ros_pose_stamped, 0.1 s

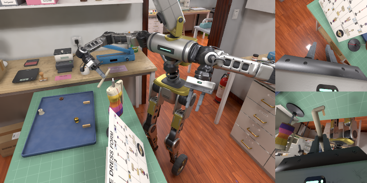R 371 -282 200, -20 74 -64, -69 -57 -44, 14. L 369 332 281, 49 9 -87, 18 -98 0, 31. Base. Camera 948 556 751, -60 -57 -56, -68 73 0
right_pose: {position: {x: 0.3710, y: -0.2825, z: 0.1997}, orientation: {x: -0.853, y: 0.308, z: 0.243, w: 0.344}}
right_gripper: {position: 0.0140}
left_pose: {position: {x: 0.3694, y: 0.3323, z: 0.2814}, orientation: {x: -0.962, y: -0.088, z: -0.259, w: 0.021}}
left_gripper: {position: 0.0312}
base: {forward: 0.0000, left: 0.0000, turn_left: 0.000}

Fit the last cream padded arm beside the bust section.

right_pose: {position: {x: 0.3598, y: -0.2646, z: 0.2127}, orientation: {x: -0.812, y: 0.310, z: 0.303, w: 0.391}}
right_gripper: {position: 0.0095}
